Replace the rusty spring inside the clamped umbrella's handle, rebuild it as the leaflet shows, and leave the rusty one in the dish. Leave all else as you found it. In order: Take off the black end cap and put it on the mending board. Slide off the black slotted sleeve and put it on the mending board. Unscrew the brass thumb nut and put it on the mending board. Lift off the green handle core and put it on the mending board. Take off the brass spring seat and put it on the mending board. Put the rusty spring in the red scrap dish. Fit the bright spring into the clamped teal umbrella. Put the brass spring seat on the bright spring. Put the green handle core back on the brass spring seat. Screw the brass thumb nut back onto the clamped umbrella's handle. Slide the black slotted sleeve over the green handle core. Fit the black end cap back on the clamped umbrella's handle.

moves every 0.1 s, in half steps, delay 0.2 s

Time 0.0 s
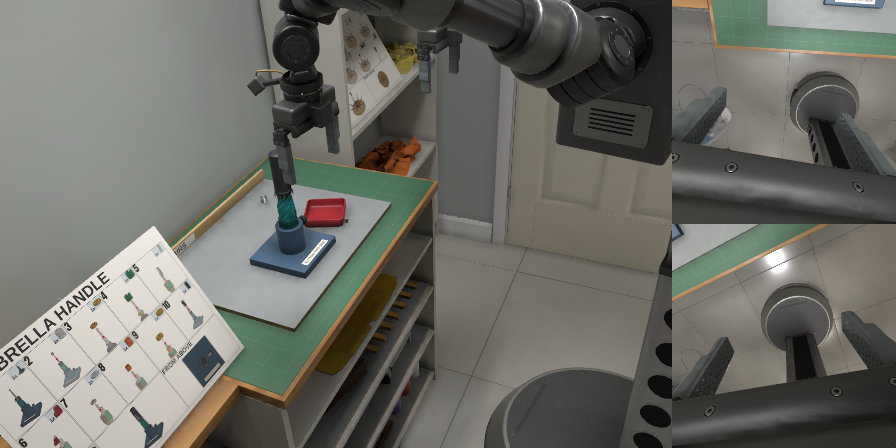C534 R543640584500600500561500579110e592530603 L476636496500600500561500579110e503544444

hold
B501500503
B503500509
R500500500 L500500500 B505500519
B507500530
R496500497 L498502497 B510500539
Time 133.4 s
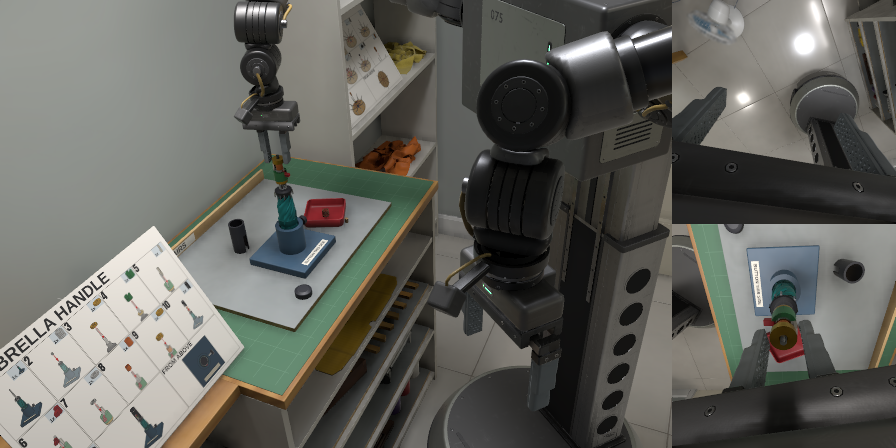C534 R452664555500600500400500507032e469572609 L531636375500600500463500593110e589544372

R500500500500378500500
R500500500500378500500e502486495
R500500500500380500500
R503500501500382500500
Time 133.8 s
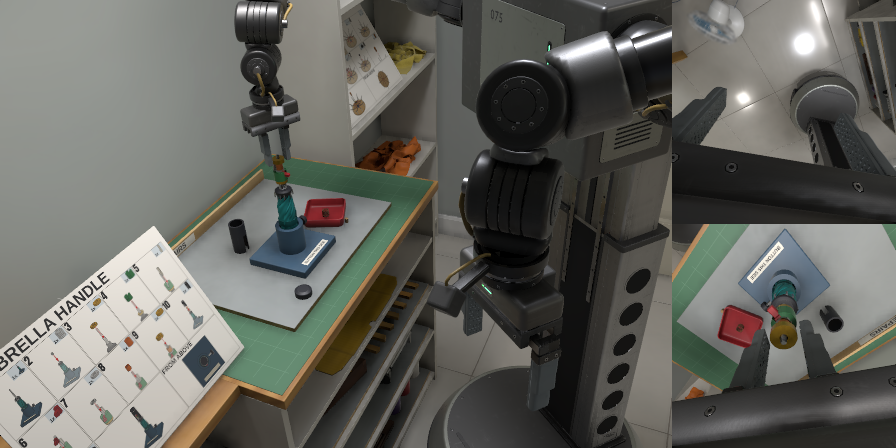C534 R452664555500600500436500423032e469570608 L531637375500600500463500593110e589544372

R502500499498382501500e502488495
R501500502498378501500
R499498503500380500500
R501500502500380500500e500504504
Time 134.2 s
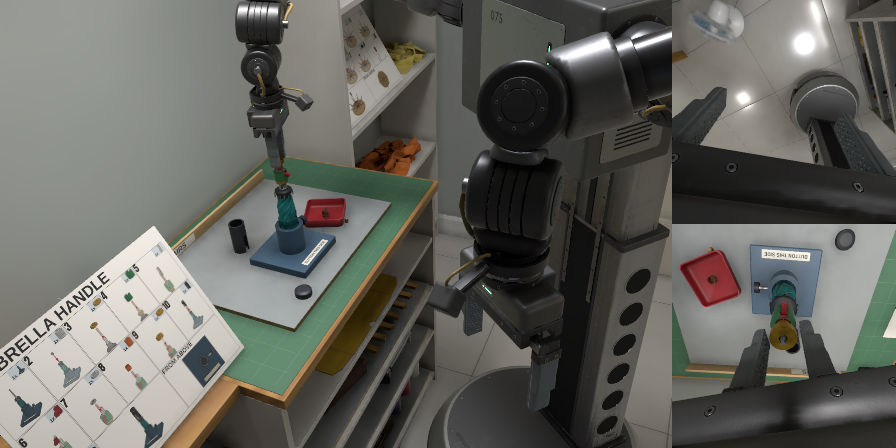C534 R452664555500600500513500401032e469568608 L530636375500600500463500593110e589544372

R500500500500380500500
R501500502500380500500
R498500501500380500500
R500500500500380500500
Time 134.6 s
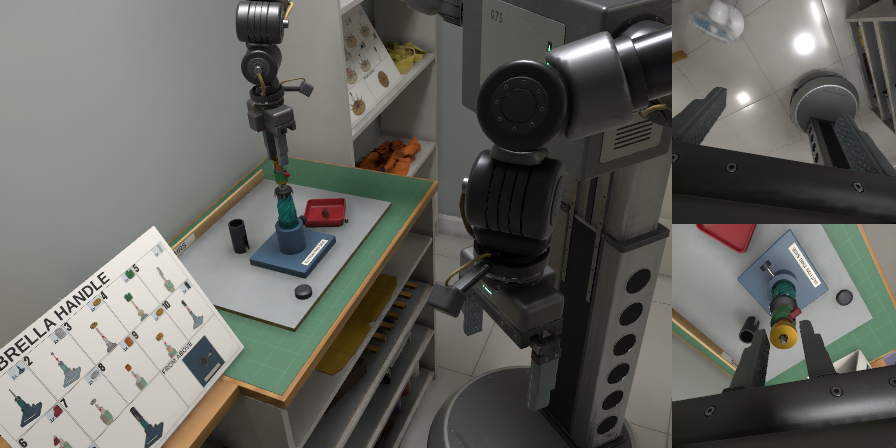C534 R452664555500600500576500435032e469568608 L531636375500600500463500593110e589544372

R500500500500378500500
R500498500500380500500e499508507
R498498501500380500500
R498500501500380500500
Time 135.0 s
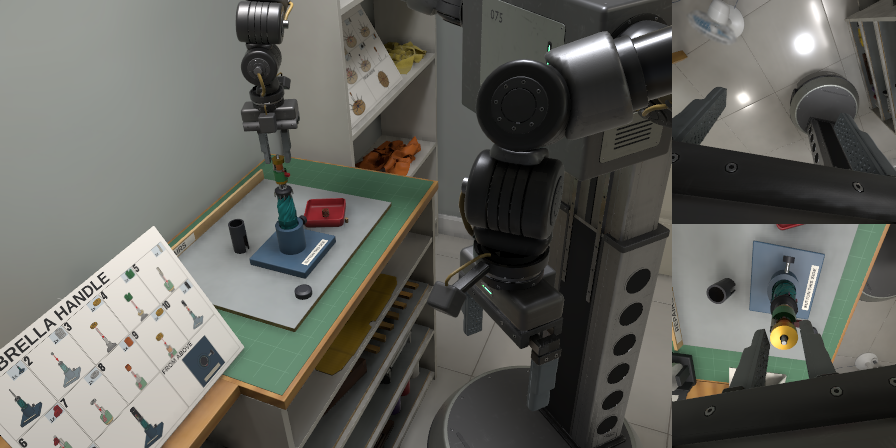C534 R452664555500600500597500523032e469568608 L531636375500600500463500593110e589544372

R498502501500378500500
R500500500500380500500e503488496
R502500499500406500500
R502498499500448500500
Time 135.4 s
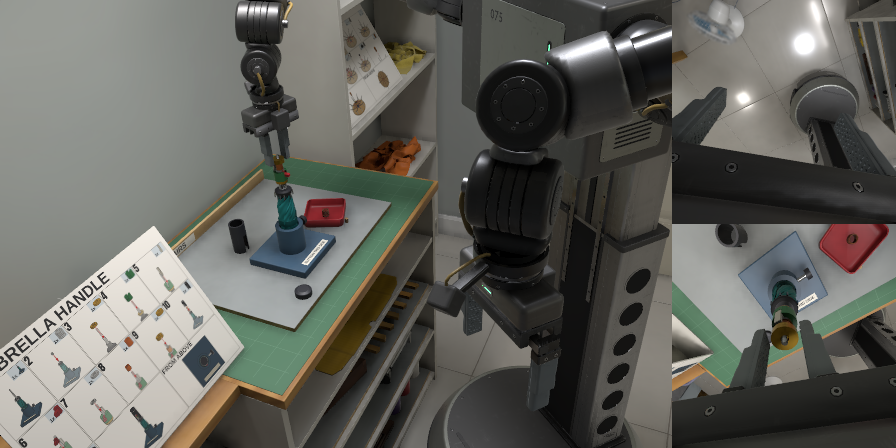C534 R452664556500600500550500587032e469568608 L530637375500600500463500593110e589544372

hold
hold
R498502501500500500486
hold
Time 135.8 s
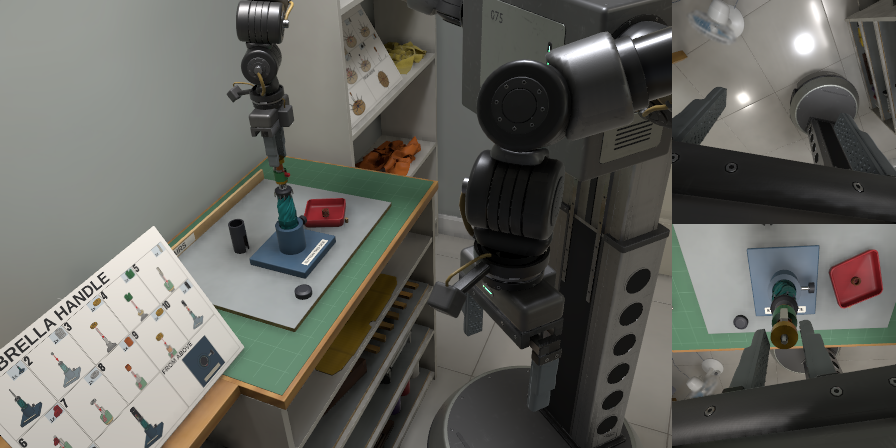C534 R452664555500600500529500596032e470567607 L531636375500600500463500593110e589544372

R500500500
hold
hold
hold
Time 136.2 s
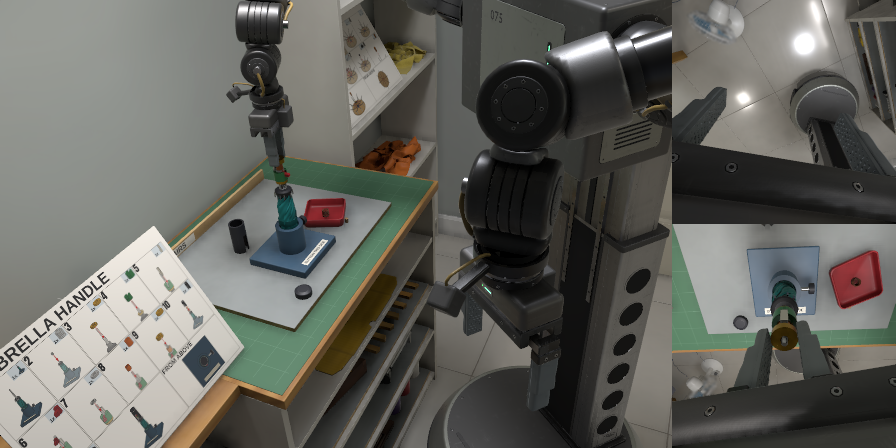C534 R452664555500600500528500596025e470567607 L530636375500600500463500593110e589544372

R503498501500526500492
R503498501500570500500
R503498501500604500500
R503498501500618500500e499506503
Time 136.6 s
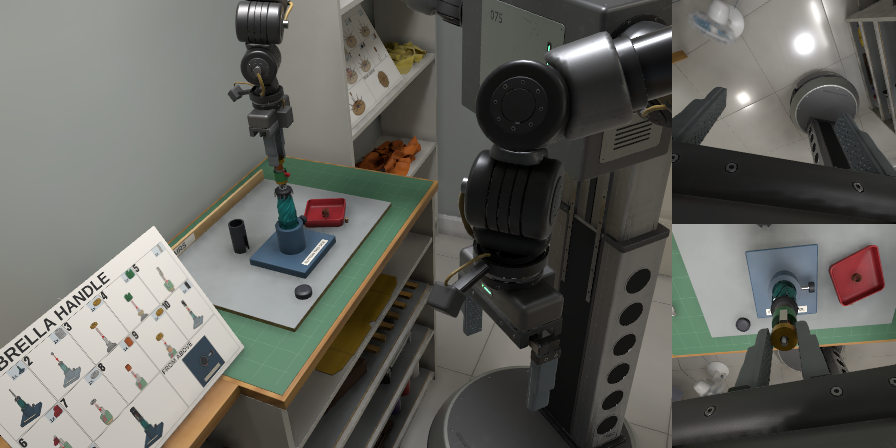C534 R452664556500600500547500588025e470568608 L530637375500600500463500593110e589544372

R502498499500620500500
R502498499500622500500
R502498499500622500500
R501498497500620500500e499506503
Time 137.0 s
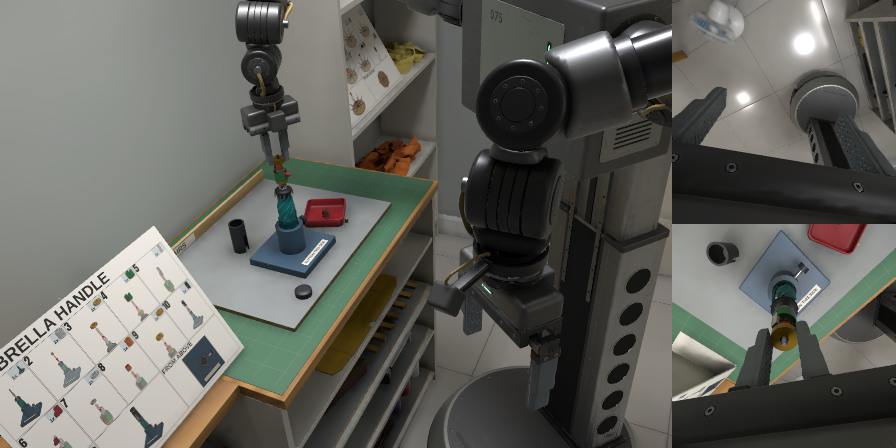C534 R452664556500600500597500525025e469570608 L530636375500600500463500593110e589544372

R501498497500620500500
R501498497500620500500
R499498498498620501500e500508504
R499498498498620501500
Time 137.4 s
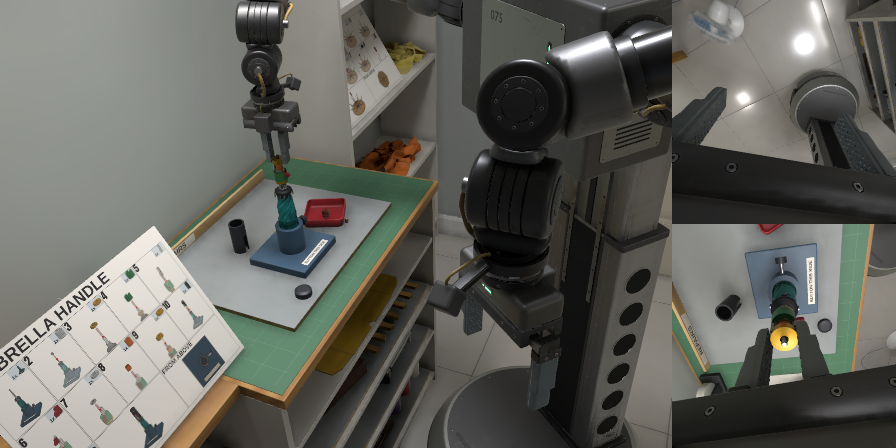C534 R453664556500600500578500437025e469572609 L531636375500600500463500593110e589544372

R499498498500620500500
R498498497500620500500e498506501
R496498497500620500500
R497498499501620502500e499502498
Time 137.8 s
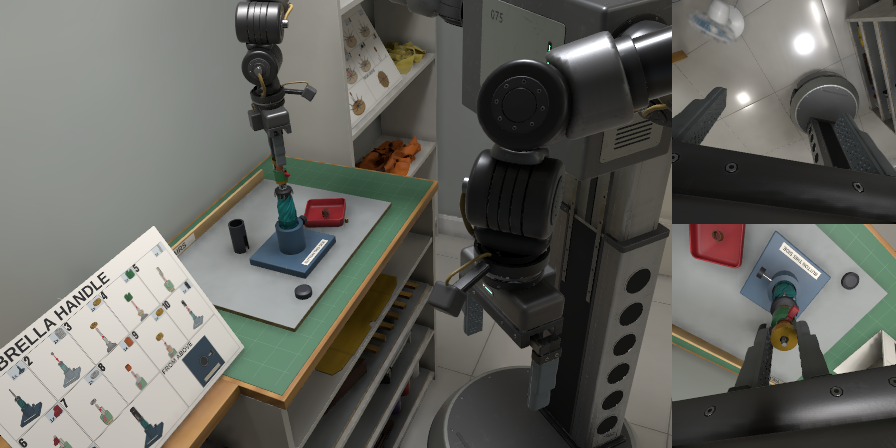C534 R453664555501600500516500401025e469573610 L531636375500600500463500593110e589544372

R497498499501620502500e502488499
R496498500501622502500
R496498500500620500500e501496497
R496498500500620500500
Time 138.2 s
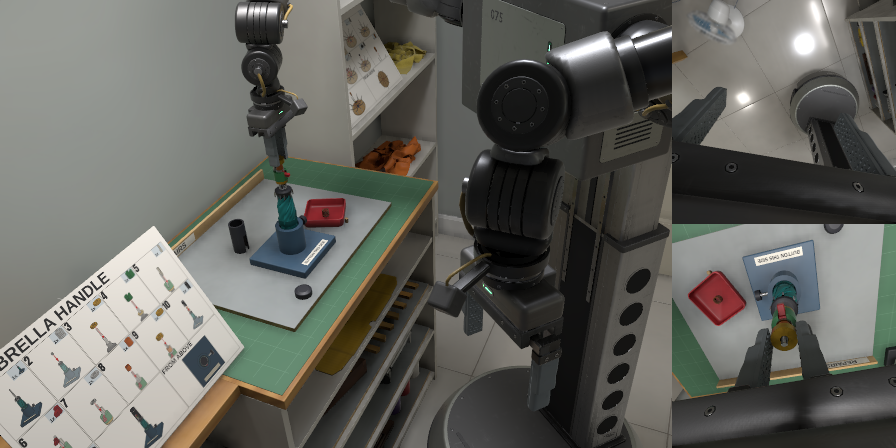C534 R453664555500600500438500422025e469573609 L531637375500600500463500593110e589544372

R497498502500620500500
R497498502500620500500e500502500
R497498502500622500500e502484495
R497498504502622499500
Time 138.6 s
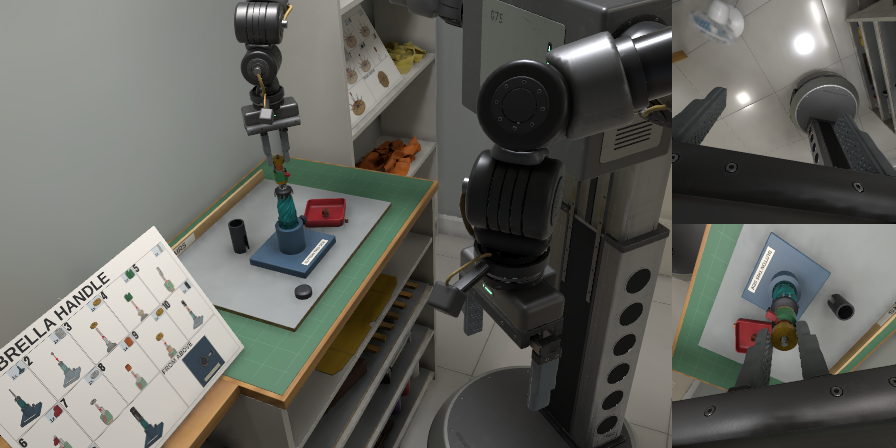C534 R452664555500600499400500493025e469574610 L531636375500600500463500593110e589544372

R497498504502620499500
R499498503502622499500e499506503
R499498503500622500500
R499498503500622500500
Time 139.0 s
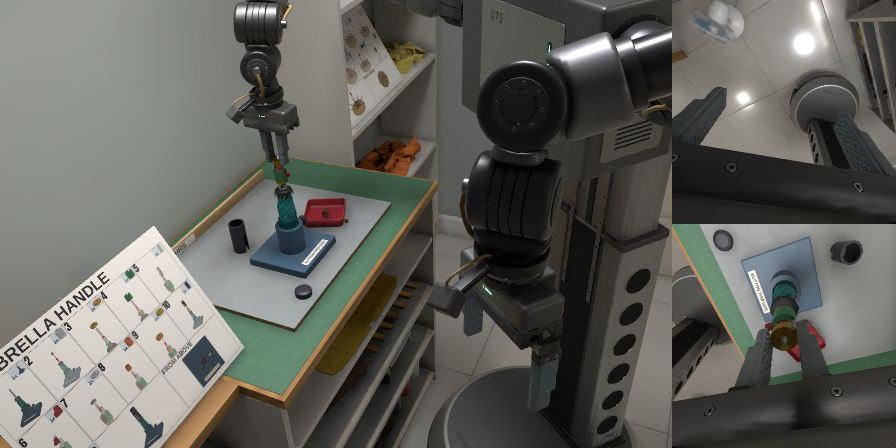C534 R452664555500600500435500576025e469574610 L530637375500600500463500593110e589544372

R501498502500596500500e500504500
R501498502500552500500
hold
hold
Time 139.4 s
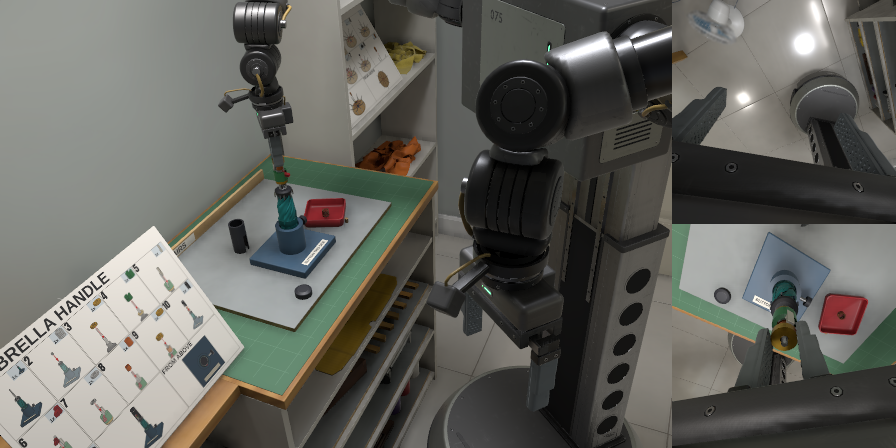C534 R452664555500600500483500599025e469575610 L530637375500600500463500593110e589544372

hold
hold
R501498502500500500510
R501498502500500500507
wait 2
R500500500500492500500
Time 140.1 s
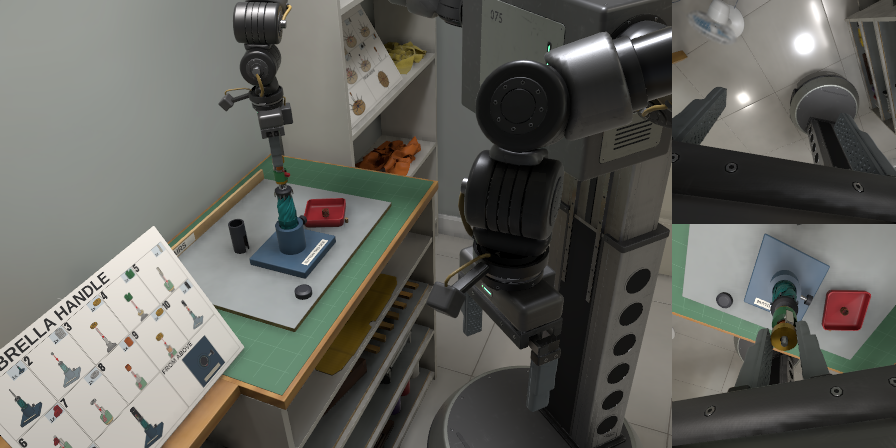C534 R452664555500600500484500599035e469575610 L530637375500600500463500593110e589544372

R500500500500452500500
R499500498500410500500
R502500499500386500500e501488497
R502500499500380500500
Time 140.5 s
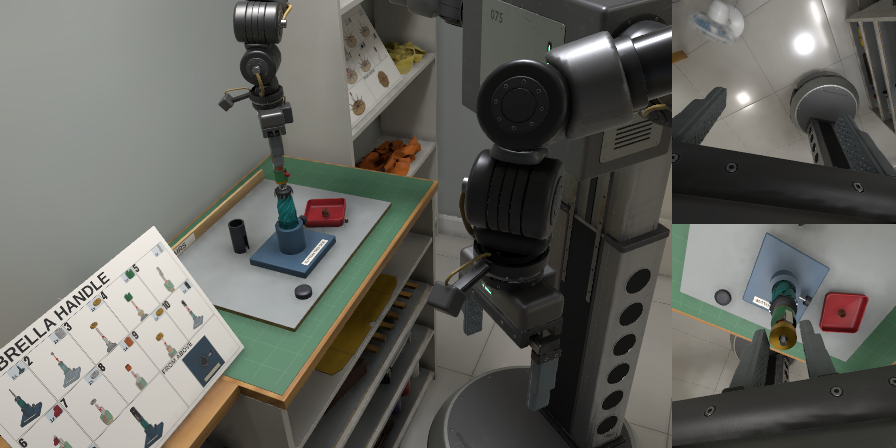C534 R452664555500600500455500590032e469574610 L530637375500600500463500593110e589544372

R502500499500378500500
R500500500500378500500
R500500500500380500500e501486493
R500500500500380500500
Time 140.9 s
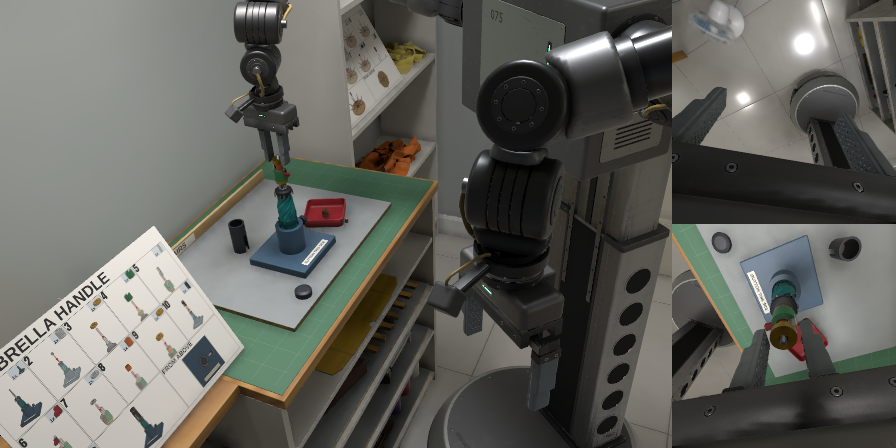C534 R452664555500600500407500537032e469573609 L531636375500600500463500593110e589544372

R502498499500380500500
R502498499500380500500
R500500500498378501500e503488496
R501500502498378501500
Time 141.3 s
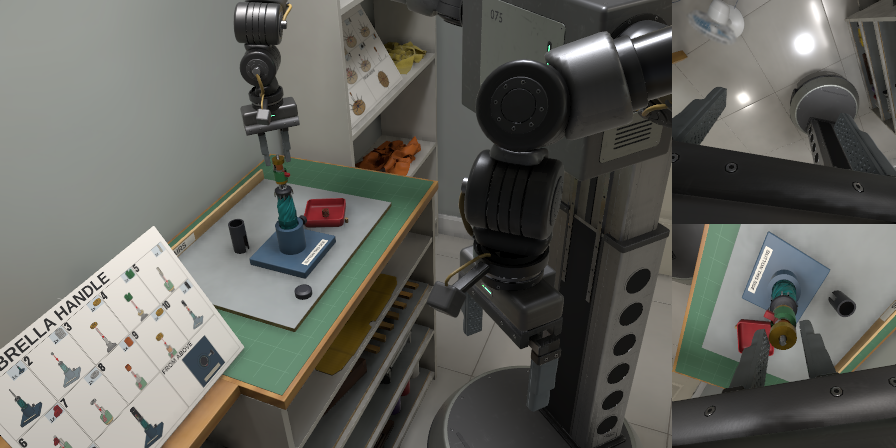C534 R452664555501600500415501448032e469571608 L531637375500600500463500593110e589544372

R501500502500380500500
R501498502501380502500
R500500500500382500500e501486493
R500500500500380500500e500496500
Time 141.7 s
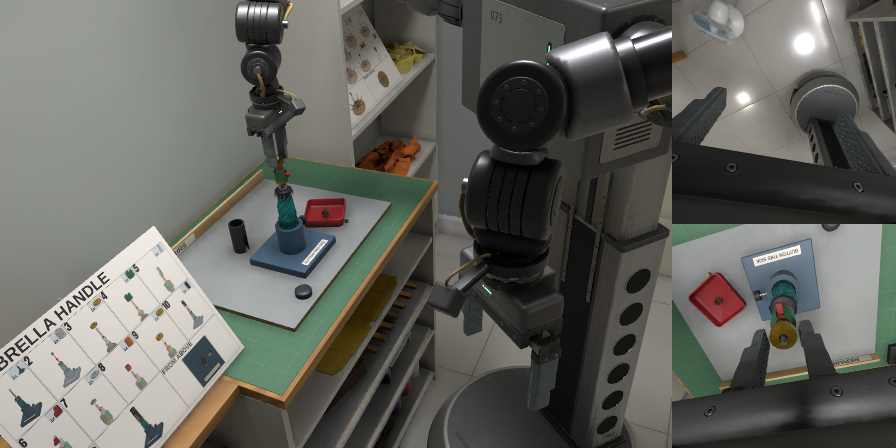C534 R452664555500600500472500404032e469569608 L531636375500600500463500593110e589544372

R500500500500378500500
R501500502500380500500
R501500502500380500500
R501500502500378500500
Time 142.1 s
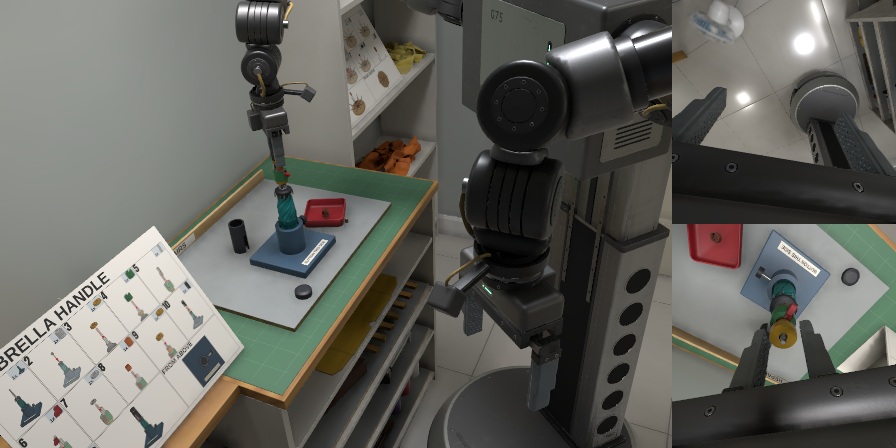C534 R452664555500600500560500420032e469568607 L530637375500600500463500593110e589544372

R500500500500380500500
R500500500500378500500e499510507
R500500500500380500500
R499500503500380500500
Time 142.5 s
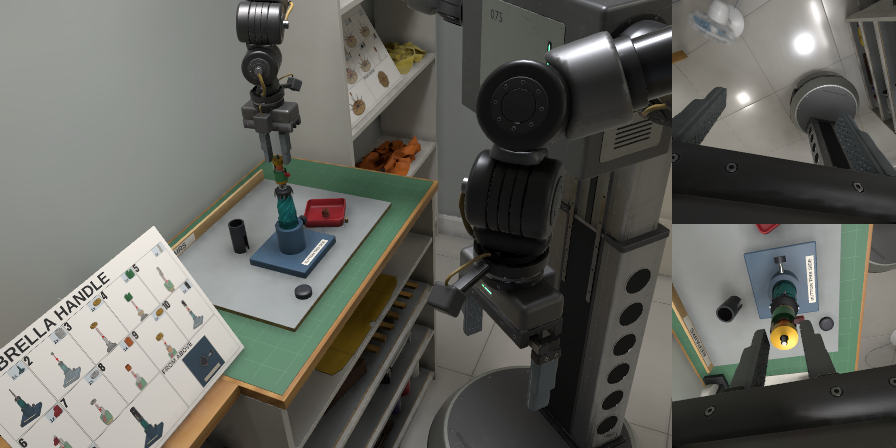C534 R452664555500600500600500492032e469568608 L531637375500600500463500593110e589544372

R498500501500380500500
R500498500500380500500
R500500500500380500500e503486496
R500500500500386500500
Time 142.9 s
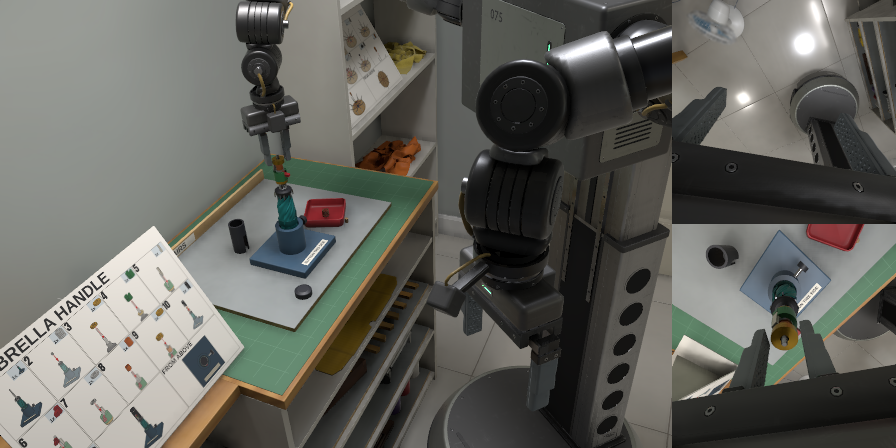C534 R452664556499600500574500567032e469568608 L530636375500600500463500593110e589544372

R500500500500426500500
R500498500500470500500
R500500500
R500500500500500500486
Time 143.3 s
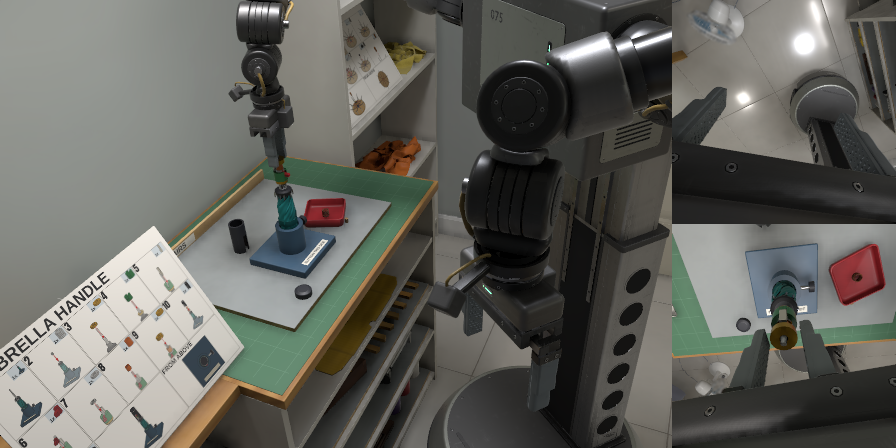C534 R452664556500600500529500596032e470566607 L531637375500600500463500593110e589544372

hold
hold
hold
R500500500500508500500
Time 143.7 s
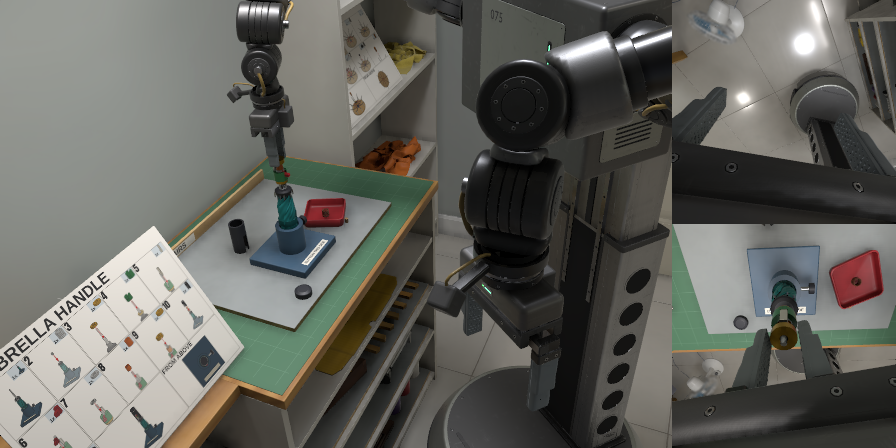C534 R452664555500600500529500596026e470566607 L530636375500600500463500593110e589544372

R501500502500546500492
R501500502500588500500
R501500502500614500500e499506503
R500500500499620498500
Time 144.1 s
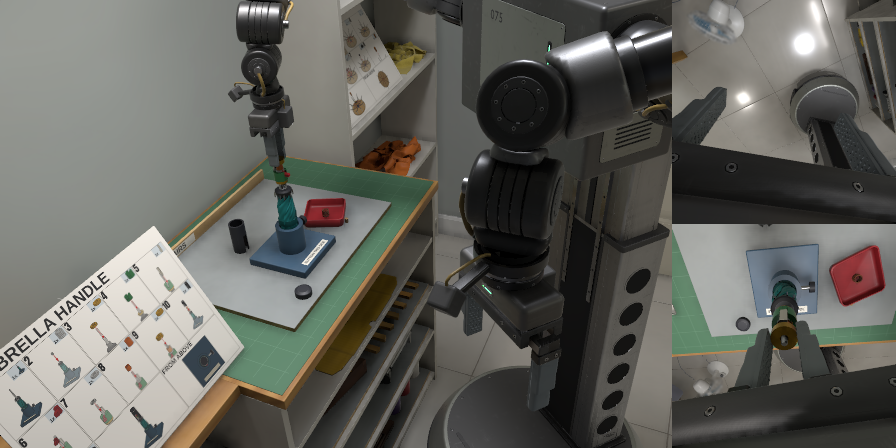C534 R452664555499600500547500588025e470568608 L531636375500600500463500593110e589544372

R502500499499622498500
R502500499500622500500
R502500499500620500500e499506503
R502500499500622500500
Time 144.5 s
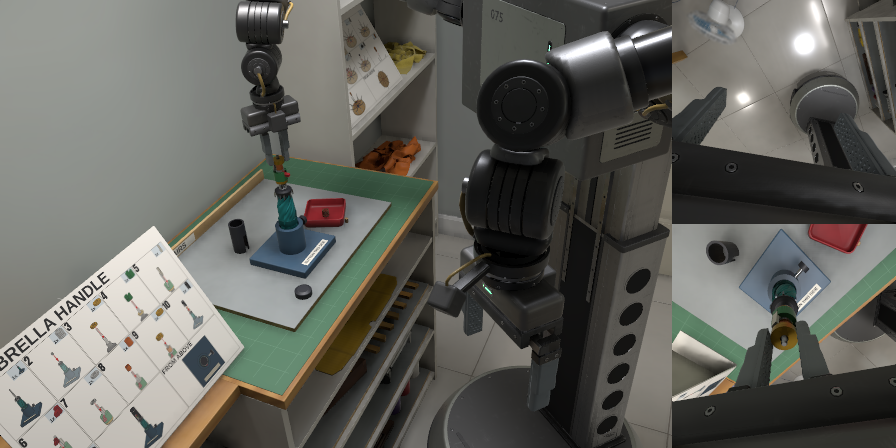C534 R452664556500600500597500526025e469570609 L531636375500600500463500593110e589544372

R500500500500620500500
R499500498500620500500
R499500498500620500500e498506501
R499500498500622500500
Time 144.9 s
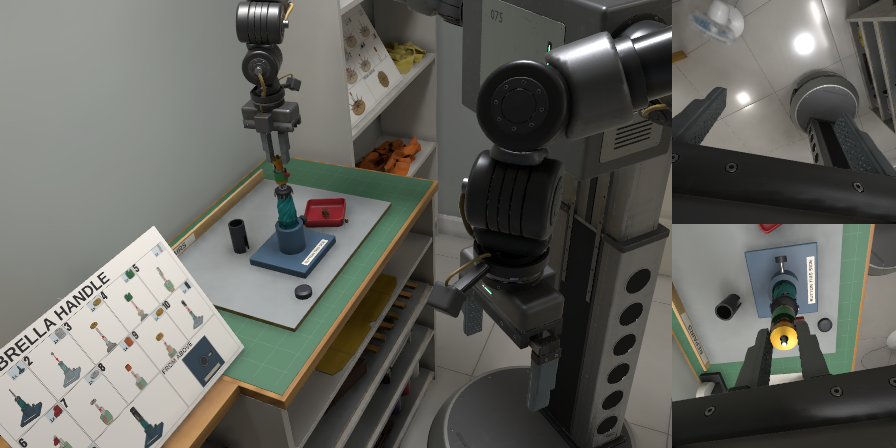C534 R453664556500600500584500446025e469572609 L531636375500600500463500593110e589544372

R499500498500622500500
R499500498500620500500
R497500499500620500500e499506503
R497500499500622500500
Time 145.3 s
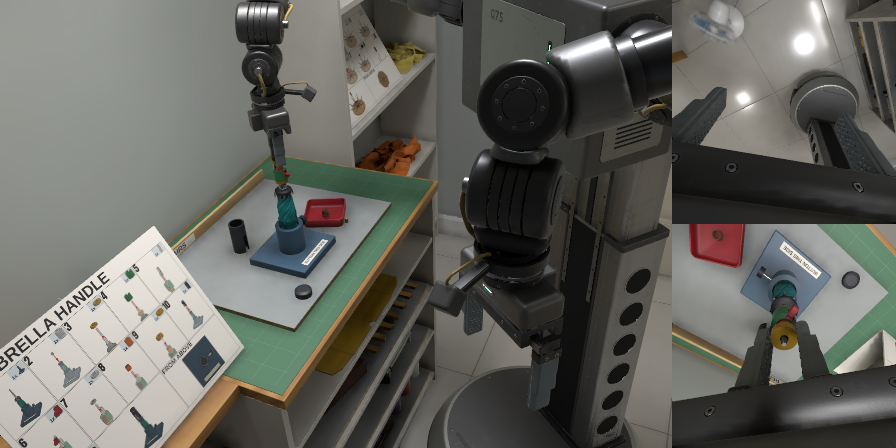C534 R453664555500600500517500401025e469573609 L531636375500600500463500593110e589544372

R497500499500622500500e500500500
R497500499500622500500e502486495
R497500499500620500500
R498500501500620500500
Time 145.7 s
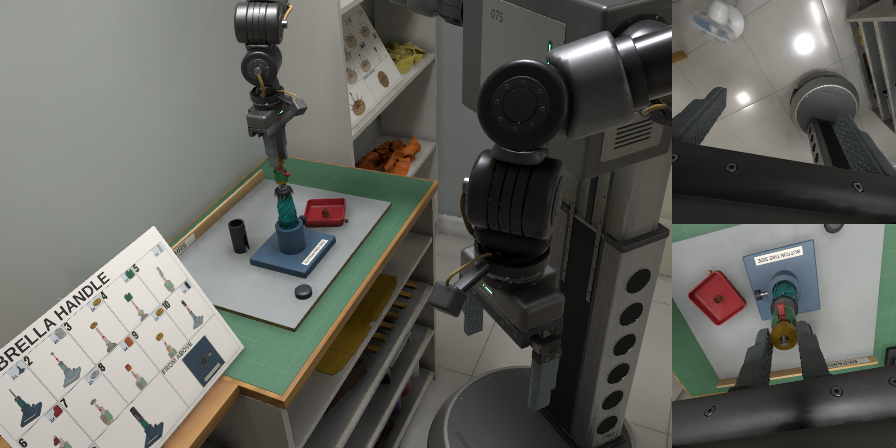C534 R453664555500600500438500422025e469573609 L531636375500600500463500593110e589544372

R498500501500622500500e500506504
R498500501500620500500
R498500501500620500500e500500500
R498500501500622500500e501490493
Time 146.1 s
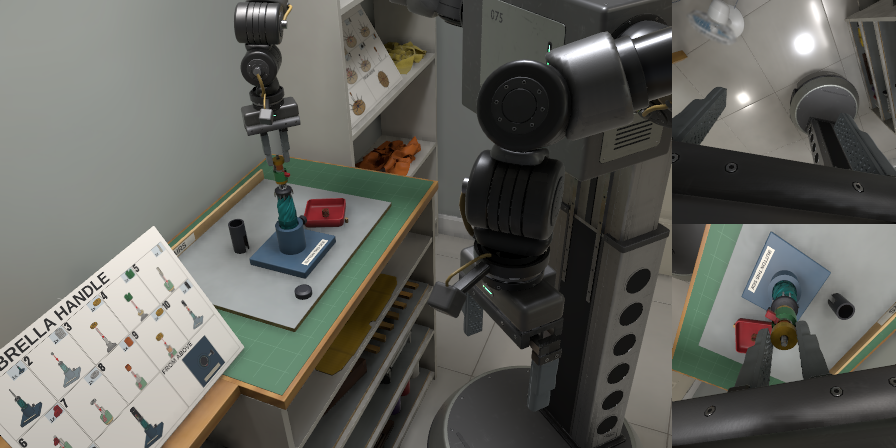C534 R452664555500600500400500503025e469574610 L531636375500600500463500593110e589544372

R498500501500620500500
R499500503500620500500
R499500503500620500500e500508504
R499500503500614500500
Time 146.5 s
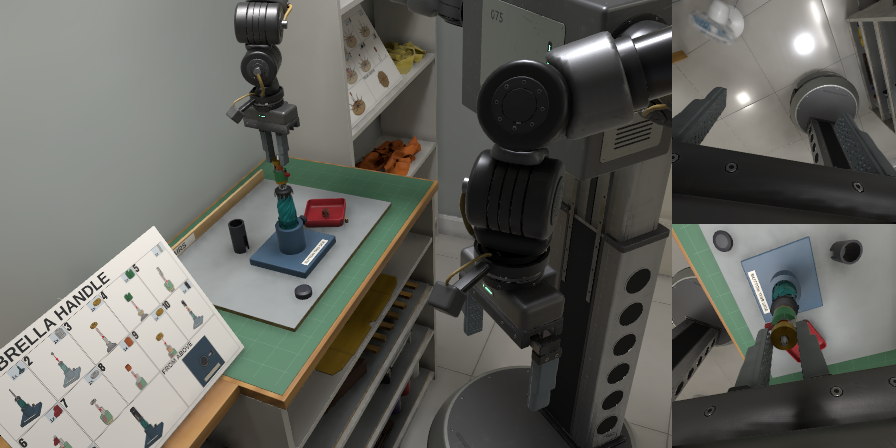C534 R452665555500600500428500569025e469574610 L531637375500600500463500593110e589544372

R499500503500574500500
hold
R501500502500506500500
hold
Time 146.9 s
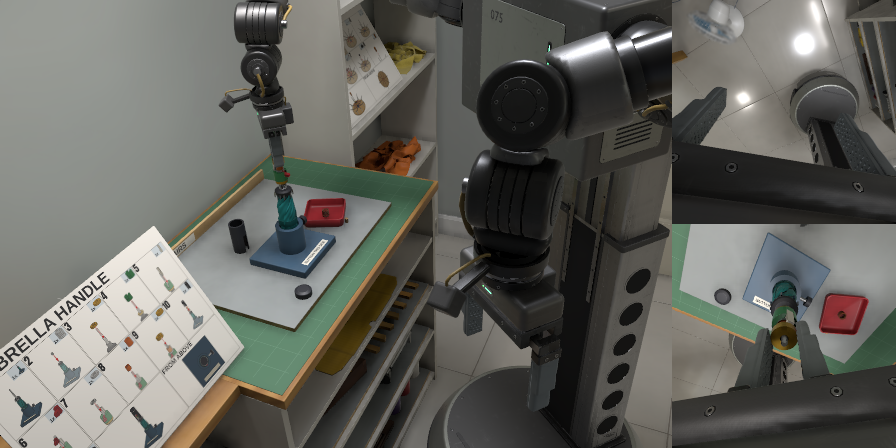C534 R452665555500600500483500599025e469575610 L531636375500600500463500593110e589544372

hold
hold
R501500502500500500510
R501500502500500500507
hold
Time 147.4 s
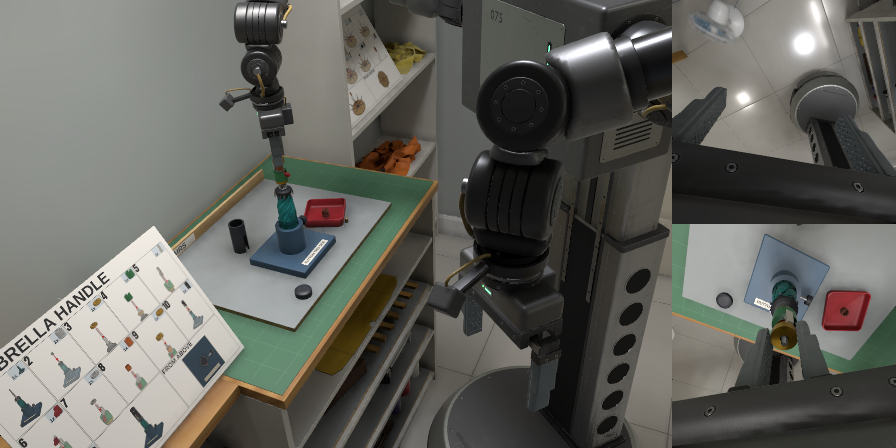C534 R452665555500600500484500599025e469575610 L530637375500600500463500593110e589544372

hold
R499498498500474500500
R499498498500430500500e500490491
R499500498500396500500
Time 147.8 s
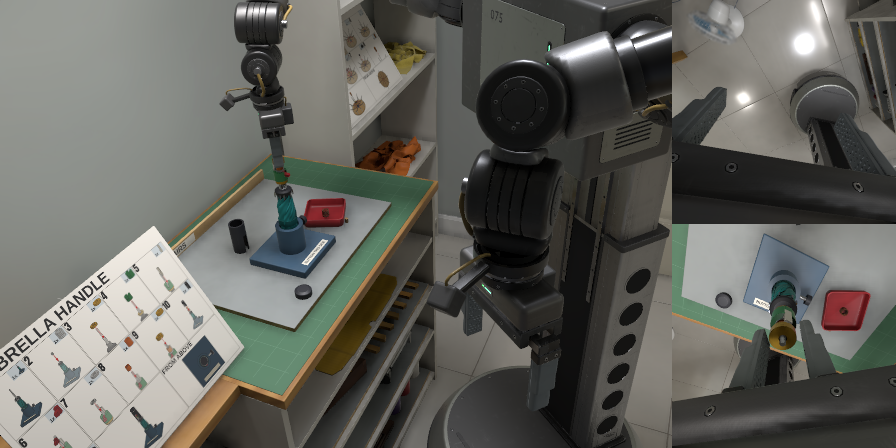C534 R452665556500600500483500599032e469575610 L530636375500600500463500593110e589544372

R500500500500382500500
R500500500500380500500e501490497
R500500500500380500500
R502500499500378500500
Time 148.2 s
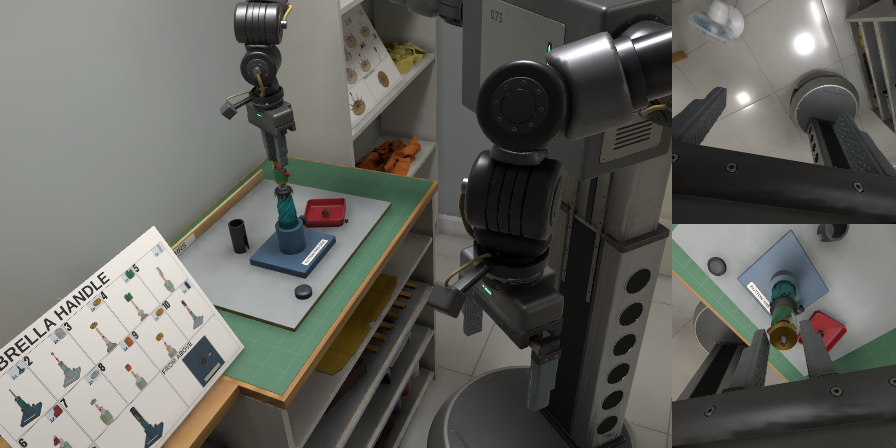C534 R452665555500600500423500564032e469573609 L531637375500600500463500593110e589544372

R502500499500378500500e501488493
R502500499500380500500
R502498499500380500500
R503498501500378500500
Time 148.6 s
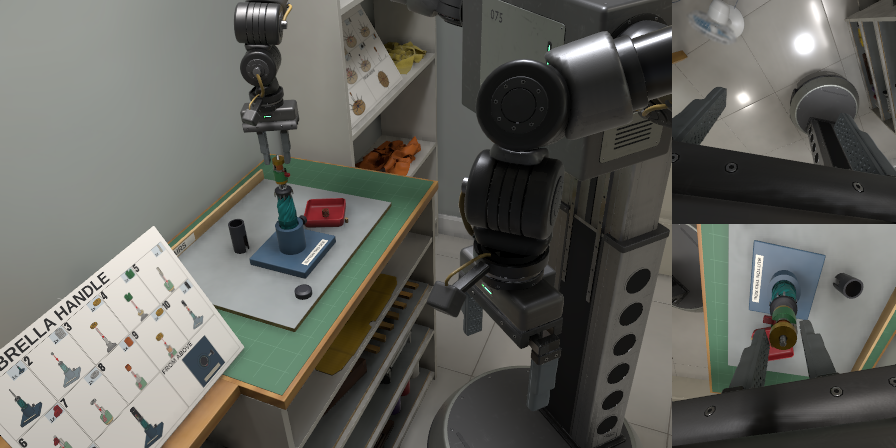C534 R452665555500600500401500486032e469571608 L530637375500600500463500593110e589544372

R501500502500380500500e502486495
R500500500500380500500
R500500500500380500500
R500500500498380501500
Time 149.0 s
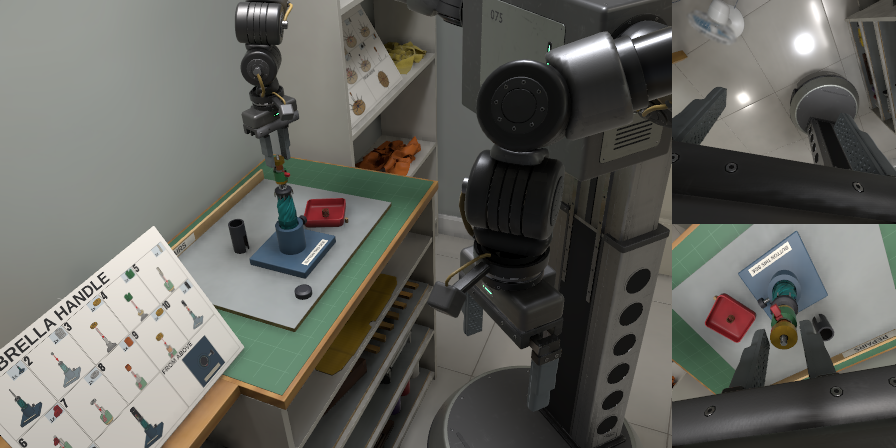C534 R452665555501600500453501412032e469568607 L531636375500600500463500593110e589544372

R501500502498380501500e501506506
R501500502500380500500
R501500502500380500500
R500500500500380500500
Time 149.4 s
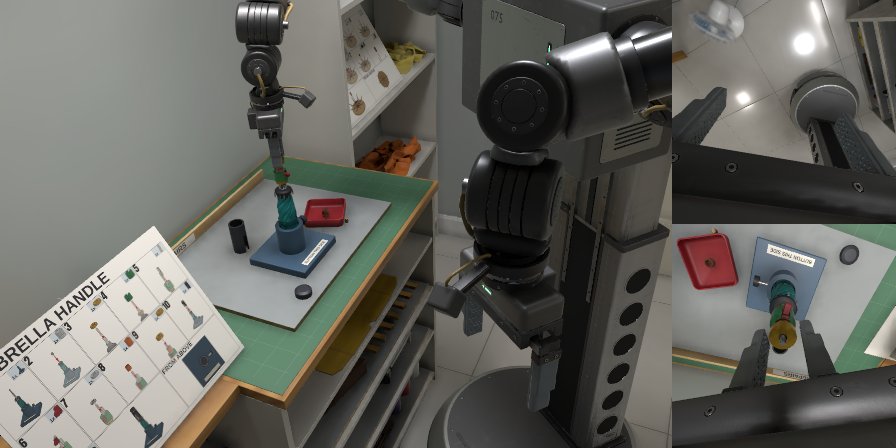C534 R452664555500600500523500403032e469569608 L531637375500600500463500593110e589544372

R500500500500382500500
R500500500500380500500e500504504
R499500503500380500500
R499500503500380500500
